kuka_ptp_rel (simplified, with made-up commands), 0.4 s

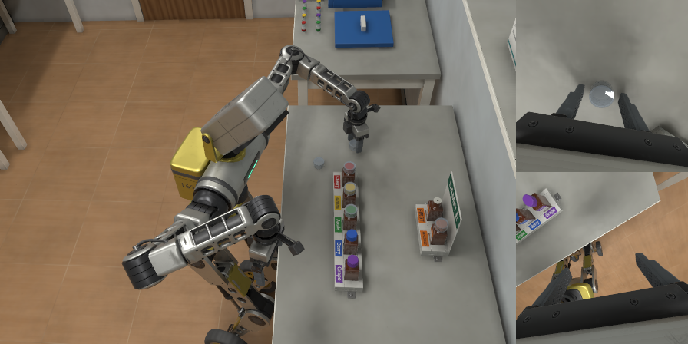R joints 1 122 35 117 -44 101 -138, 281 -290 326, 0 0 -100, 0 -100 0, 110. L joints 99 95 -112 114 -96 79 -120, 317 442 22, 0 0 -100, 65 -76 0, 59. Torso joints 393. Base. Camera 588 -893 1469, -30 58 -76, 92 37 -8

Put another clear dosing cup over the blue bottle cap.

L: PTP_REL {A1 -0.01, A2 -0.05, A3 -0.01, A4 -0.04, A5 0.01, A6 -0.02, A7 0.01}
L: GRIP(35.1)
